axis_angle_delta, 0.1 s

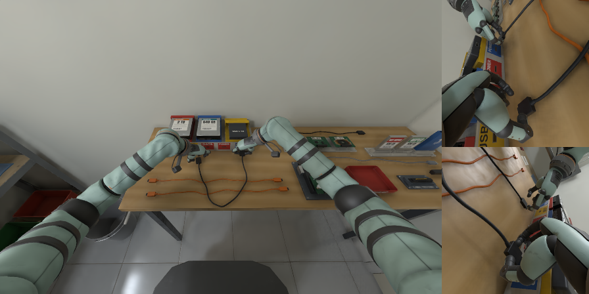R 565 -93 848, 22 2 -98, 1 100 2, 11, tips 15 23 91, 14 55 92, 5 37 53. L 546 96 837, 22 11 -97, -43 90 0, 23, tips 14 -15 90, 13 -66 92, 5 -36 62. Base. Head 0 40. Camera 154 0 1350, 67 0 -74, 0 -100 0

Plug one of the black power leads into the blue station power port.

right position: 0.1 0.0 0.0; rotation: -0.04 0.07 1.00 0.2; gripper: 0.0; thumb: 0.0 1.0 -0.5; index: 0.2 -1.2 -0.6; middle: 0.0 0.0 0.1
left position: -0.5 -0.8 2.4; rotation: 0.16 -0.65 -0.74 3.1; gripper: 2.2; thumb: 0.0 0.0 0.0; index: 0.0 0.2 0.0; middle: 0.0 0.0 0.0
base: 0.0 0.0 0.0
